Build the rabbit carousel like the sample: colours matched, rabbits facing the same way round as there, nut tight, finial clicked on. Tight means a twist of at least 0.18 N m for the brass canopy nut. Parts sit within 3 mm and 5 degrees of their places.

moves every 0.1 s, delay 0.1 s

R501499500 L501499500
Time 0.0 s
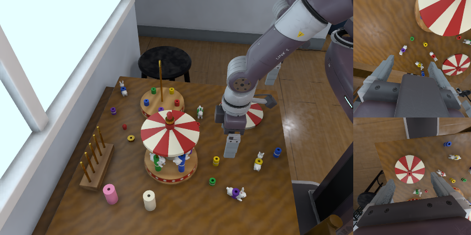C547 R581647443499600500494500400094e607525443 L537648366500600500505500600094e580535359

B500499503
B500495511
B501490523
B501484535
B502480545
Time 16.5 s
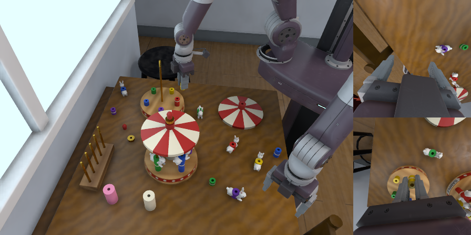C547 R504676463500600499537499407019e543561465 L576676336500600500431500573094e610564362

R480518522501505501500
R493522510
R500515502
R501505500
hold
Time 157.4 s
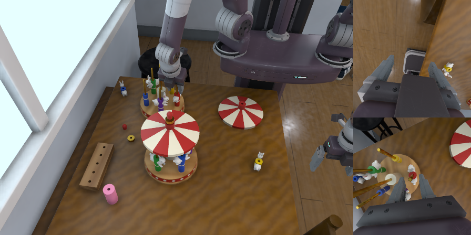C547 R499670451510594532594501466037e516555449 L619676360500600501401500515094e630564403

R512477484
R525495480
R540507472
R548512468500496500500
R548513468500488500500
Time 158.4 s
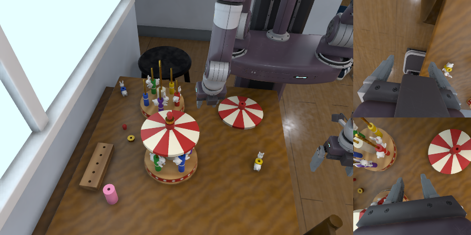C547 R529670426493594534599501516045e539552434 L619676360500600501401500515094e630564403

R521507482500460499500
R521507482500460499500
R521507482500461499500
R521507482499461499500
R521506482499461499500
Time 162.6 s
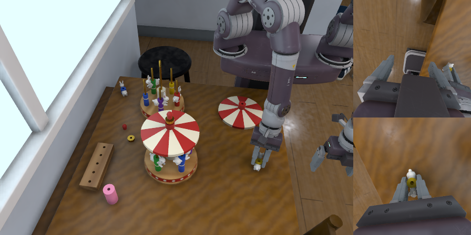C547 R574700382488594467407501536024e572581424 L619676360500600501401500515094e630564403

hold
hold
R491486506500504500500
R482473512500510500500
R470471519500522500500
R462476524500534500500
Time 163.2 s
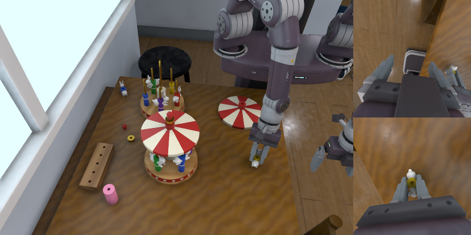C547 R570694384486594468409501542024e570576426 L619676360500600501401500515094e630564403

R462481524500540500500
R466485522501542501500
R470487521501542501500
R471487522501542501500
R471486522501541500500
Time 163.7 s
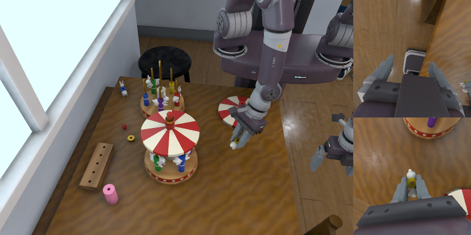C547 R553685395470594483456502590024e564565427 L619676360500600501401500515094e630564403

R472486522501542500500
R473486522500542501500
R474487523501542501500
R475486523501541500500
R476486524501541500500
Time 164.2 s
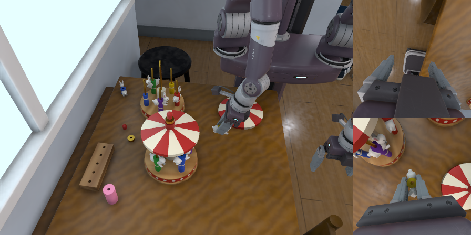C547 R538678406468594508528501596024e555559426 L619676360500600501401500515094e630564403

R478486524500541501500
R479486524500542501500
R480486524500542500500
R481486525501541500500
R482485525501540500500
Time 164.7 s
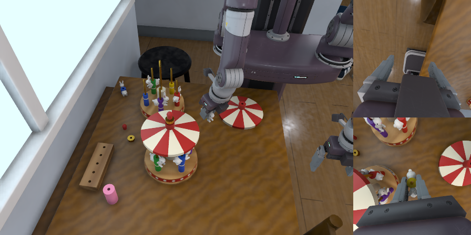C547 R527671418483595528586501551024e543554431 L619676360500600501401500515094e630564403

R483485525501541500500
R484486525499541501500
R485487524497539501500
R487488522494536502500
R488488520492535503500
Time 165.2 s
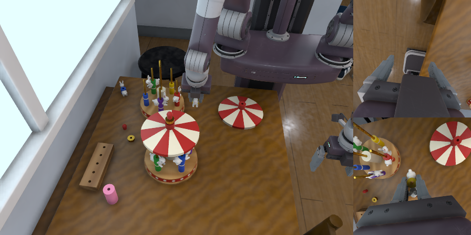C547 R518664431506595530598500480024e532549442 L619676360500600501401500515094e630564403

R488487522496537503500
R488486525500539501500
R488487527502540499500
R488487527502540498500
R488486527502540498500
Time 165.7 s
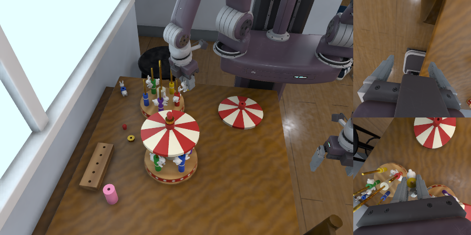C547 R511658443519597514563499422024e529544457 L619676360500600501401500515094e630564403

R489486526502540497500
R489487526502540497500
R487487526502540497500
R486488528501540497500
R485491530500539498500
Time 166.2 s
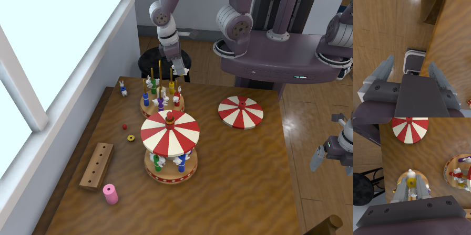C547 R504651456530595497493499400024e528542468 L619676360500600501401500515094e630564403

R483498533500535498500
R483506534500528498500
R487517525500517499500
R494524514501508500500
R498518505501503500500
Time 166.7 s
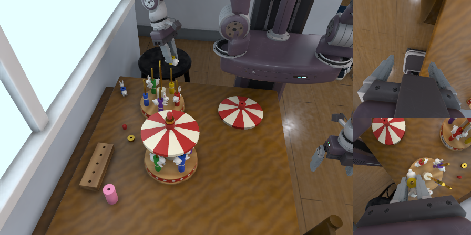C547 R496652472527594479441499419024e522544478 L619676361500600501401500515094e630564403

hold
hold
hold
hold
hold
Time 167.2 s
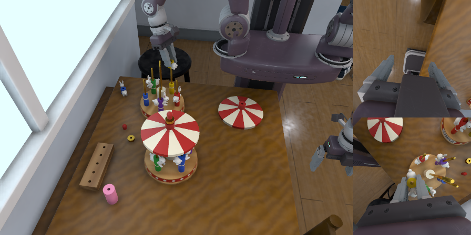C547 R495657473526594479439500421024e518546479 L619676361500600501401500515094e630564403

R501500501
R502499501
R502499501
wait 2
R501500500
R501502500
R501504500
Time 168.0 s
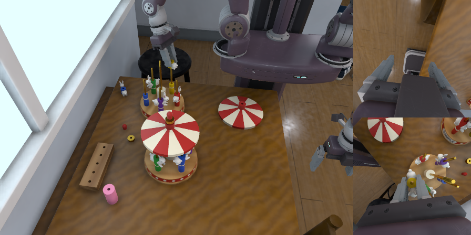C547 R495657473526594479439500420024e518546479 L619676361500600501401500515094e630564403

R501504501
R501504501
R501504501
R501504501
R501504500
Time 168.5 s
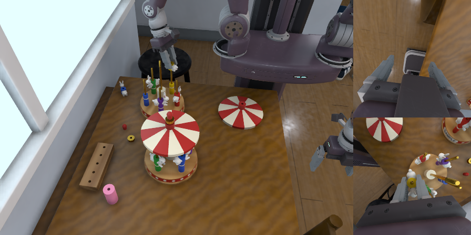C547 R495660473527594479439500421024e516547480 L619676361500600501401500515094e630564403

R501503500
hold
R501499501
hold
hold
R501511501
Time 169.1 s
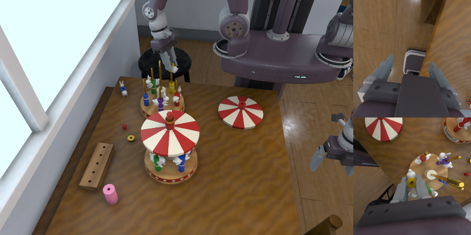C547 R495661473526594479439500421024e515548480 L619676361500600501401500515094e630564403

R501523501
R500530500
R500531500
R501528501
R502522501
